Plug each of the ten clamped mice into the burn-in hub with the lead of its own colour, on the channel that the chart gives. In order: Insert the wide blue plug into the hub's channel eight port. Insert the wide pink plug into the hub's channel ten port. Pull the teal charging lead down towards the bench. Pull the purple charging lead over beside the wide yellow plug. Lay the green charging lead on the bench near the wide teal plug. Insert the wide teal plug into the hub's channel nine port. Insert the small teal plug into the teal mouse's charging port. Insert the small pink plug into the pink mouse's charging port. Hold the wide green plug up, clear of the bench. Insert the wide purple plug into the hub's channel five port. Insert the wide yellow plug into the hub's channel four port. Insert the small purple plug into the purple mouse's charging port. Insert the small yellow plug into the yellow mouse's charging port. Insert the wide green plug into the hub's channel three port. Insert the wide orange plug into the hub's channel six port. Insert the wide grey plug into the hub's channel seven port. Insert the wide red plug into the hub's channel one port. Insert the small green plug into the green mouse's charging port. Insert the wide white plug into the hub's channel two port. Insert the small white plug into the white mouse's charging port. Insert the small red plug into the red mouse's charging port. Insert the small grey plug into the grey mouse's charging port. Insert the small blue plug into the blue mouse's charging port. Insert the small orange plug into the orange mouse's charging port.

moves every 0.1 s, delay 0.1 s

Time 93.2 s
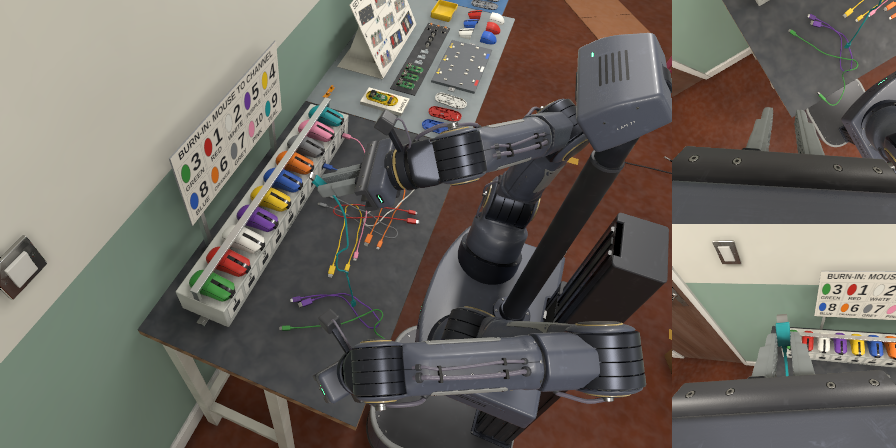C553 R499660388416550519522500597015e607657421 L506716330479591535585500552026e596665316

hold
hold
hold
hold
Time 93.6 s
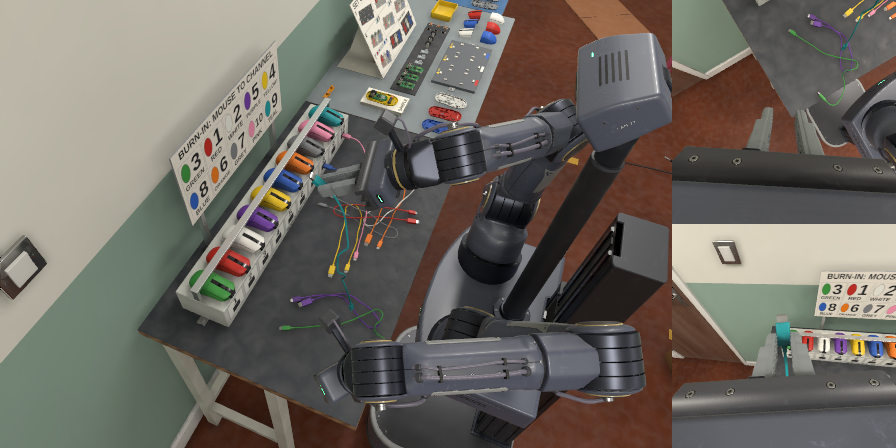C553 R499660388416550519522500597015e607657421 L506716330479591535585500552026e596665316

hold
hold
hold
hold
